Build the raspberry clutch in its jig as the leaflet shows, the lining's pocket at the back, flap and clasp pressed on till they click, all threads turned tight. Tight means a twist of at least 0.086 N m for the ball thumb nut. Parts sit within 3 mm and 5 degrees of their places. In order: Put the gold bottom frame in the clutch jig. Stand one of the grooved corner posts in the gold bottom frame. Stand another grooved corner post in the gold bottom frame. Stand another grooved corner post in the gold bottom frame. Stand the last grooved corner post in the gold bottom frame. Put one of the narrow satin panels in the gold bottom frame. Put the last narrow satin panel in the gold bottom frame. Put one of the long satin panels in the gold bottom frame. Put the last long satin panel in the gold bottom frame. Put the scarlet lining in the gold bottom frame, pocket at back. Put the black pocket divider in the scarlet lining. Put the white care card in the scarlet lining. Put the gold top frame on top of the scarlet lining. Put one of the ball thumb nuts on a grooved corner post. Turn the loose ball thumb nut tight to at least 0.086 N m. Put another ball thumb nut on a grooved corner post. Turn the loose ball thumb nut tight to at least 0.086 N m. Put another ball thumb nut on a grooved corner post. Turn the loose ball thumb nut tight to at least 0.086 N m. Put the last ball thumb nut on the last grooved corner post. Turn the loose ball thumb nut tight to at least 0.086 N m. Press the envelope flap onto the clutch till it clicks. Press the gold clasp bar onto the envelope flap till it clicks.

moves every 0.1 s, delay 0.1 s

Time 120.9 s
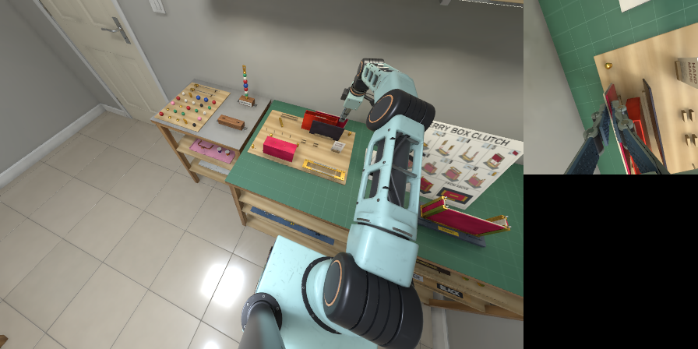C559 R605656431510597524462526411007e577569331

R499499498499500500500
R499500498
R499500497499500501500
hold
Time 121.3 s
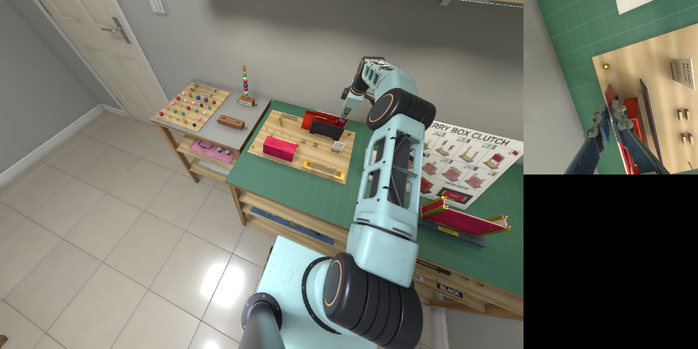C559 R604655430510597523462525411006e576568330

hold
hold
R500489500
R500476500
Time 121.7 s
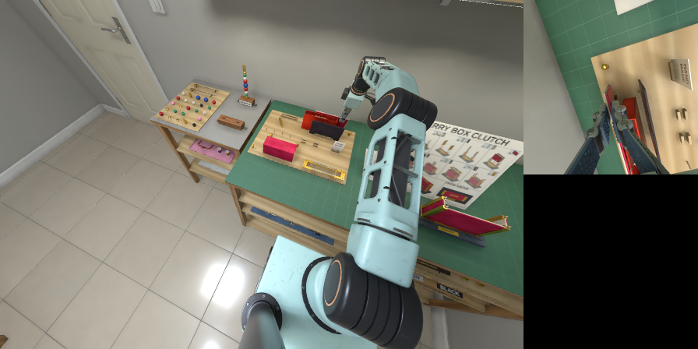C559 R604655429509597522462524411006e577568330

R500457500
R499448499501500500500
R499451500506500498500
R500462500512500496500
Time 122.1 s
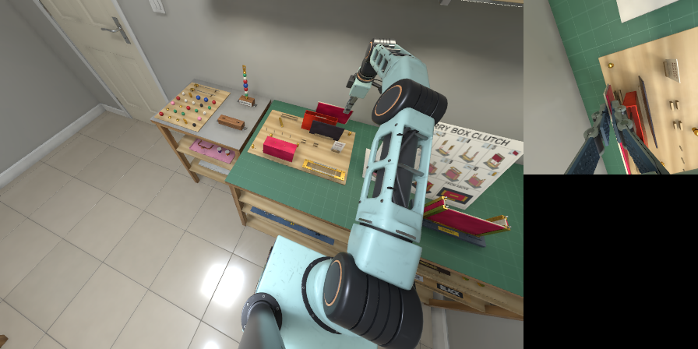C559 R604636429510597524462526411006e576556326

R501467500515500495500
R500464500515500495500
R501452500517500494500
R501440500518500494500
